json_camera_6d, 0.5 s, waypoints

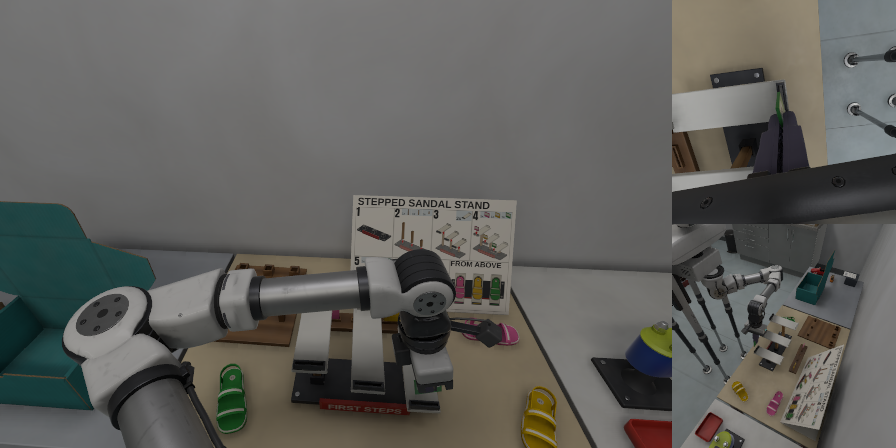R 146 256 517, 18 82 54, 3 55 -84, 2. Base. Camera 672, 0 -83 -56
{"arm": {"position": [0.146, 0.256, 0.517], "rotation": [0.984, -0.164, -0.072, 0.030, 0.548, -0.836], "gripper": 0.002}, "base": [0.000, 0.000, 0.000]}

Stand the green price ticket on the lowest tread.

{"arm": {"position": [0.147, 0.279, 0.532], "rotation": [0.980, -0.112, -0.164, -0.078, 0.545, -0.835], "gripper": 0.000}, "base": [0.000, 0.000, 0.000]}
